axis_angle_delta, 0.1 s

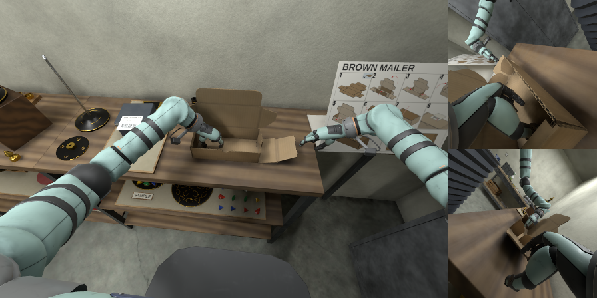R 525 -241 52, 10 30 -95, -3 95 30, 31, tips 12 9 105, 13 69 105, 5 37 63. L 523 97 15, 15 0 -99, 0 100 0, 26, tips 14 -13 104, 13 -67 105, 6 -36 62. Base. Head 6 50. Camera 98 7 578, 59 7 -80, 10 -99 -1

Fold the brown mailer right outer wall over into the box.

right position: 0.1 1.7 -1.7; rotation: 0.69 0.72 0.09 0.1; gripper: 3.1; thumb: 0.1 0.0 0.0; index: 0.0 0.0 0.0; middle: 0.0 0.0 0.0
left position: 0.0 0.1 -1.1; rotation: 0.52 0.85 -0.03 0.4; gripper: 2.2; thumb: 0.2 -0.5 0.0; index: 0.1 -0.4 0.1; middle: 0.0 0.0 0.0
base: 0.0 0.0 0.0
